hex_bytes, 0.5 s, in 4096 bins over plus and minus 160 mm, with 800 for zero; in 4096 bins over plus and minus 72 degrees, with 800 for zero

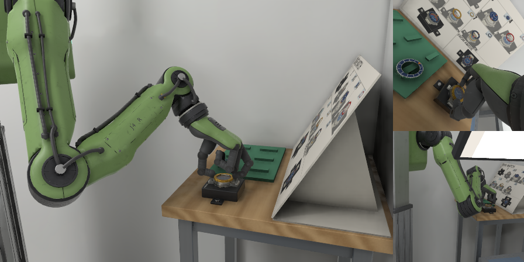R 48 302 686, -3 99 -13, 97 0 -25, 22, tips 17 21 106, 17 72 107, 6 45 63, -11 43 56. Base. Camera 331, -1 27 96, 100 3 0

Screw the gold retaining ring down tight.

8087FD8057FF970A21ED1800800800800800800800800800800800800800800800
